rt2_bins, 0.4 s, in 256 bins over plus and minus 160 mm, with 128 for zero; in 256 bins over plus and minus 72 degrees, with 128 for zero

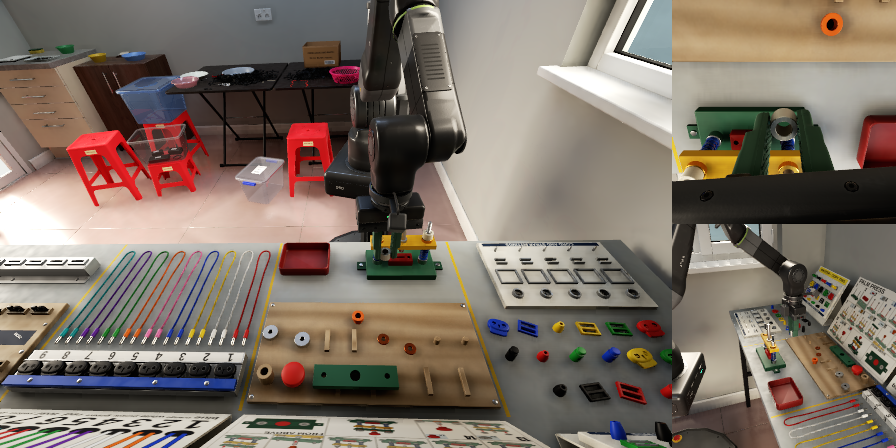R 517 145 899, 0 0 -100, 38 -93 0, 21. Base. Camera 929 207 1318, -71 -28 -64, -33 94 -5

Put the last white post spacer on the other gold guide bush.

0 77 109 152 128 128 128 254 128 128 128
